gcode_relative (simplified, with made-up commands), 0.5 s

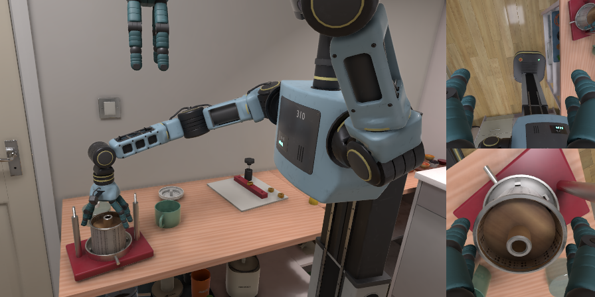R 585 -278 932, 0 0 -100, 96 -28 0, 112, tips 19 -66 131, 19 66 132, -19 66 132, -19 -66 131. L 457 123 1456, 0 0 -100, 0 -100 0, 112, tips 19 66 131, 19 -66 131, -19 -66 131, -19 66 131. Base. Camera 472 667 1490, -25 -91 -32, -97 24 5

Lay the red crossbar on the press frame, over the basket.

T1 G91 G1 X-2.9 Y-2.4 Z46.6 A0.0 B0.0 C1.0 S111.7
